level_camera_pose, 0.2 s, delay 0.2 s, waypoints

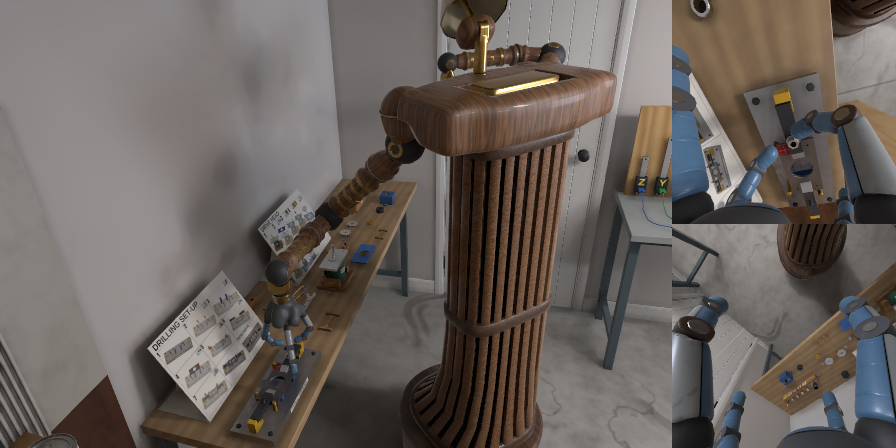R 423 663 2076, 1 100 0, -94 1 33, 195, tips 0 -110 179, 109 0 179, 0 109 179, -109 0 179. L -249 1096 1280, 0 100 0, 98 0 19, 32, tips 0 26 163, 145 0 158, 0 -26 163, -144 0 159. Base. Camera 1195, -4 46 89, 100 8 0
R606666769501600500406501533195t500500500i500500500m500500500r500500500 L438774570500600500598500519032t500500500i500500500m500500500r500500500 B500500500

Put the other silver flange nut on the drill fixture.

R606666769500600500406500533195 L436774595500600500592500538033t500500501i501500500
